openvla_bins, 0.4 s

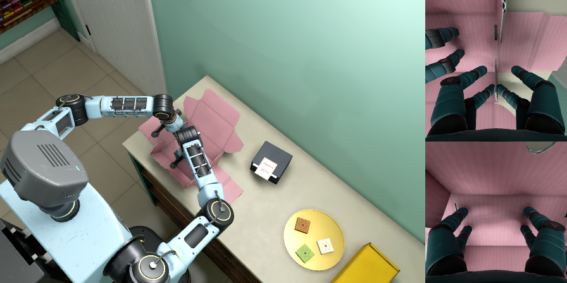R -85 87 1370, 0 46 89, -73 -61 32, 92, tips 19 -54 131, 19 54 131, -19 53 131, -19 -53 131. L -142 -43 1386, 12 34 93, -71 -63 32, 39, tips 19 33 131, 19 -22 130, -19 -6 130, -19 7 130. Base. Camera 1270, 1 -46 -89

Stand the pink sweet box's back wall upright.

128 128 128 128 128 128 174 128 128 128 128 128 128 128 129 128 128 127 127 113 147 132 128 128 128 88 128 128 128 128 128 128 128 128 128 128 128 128 128 128 128
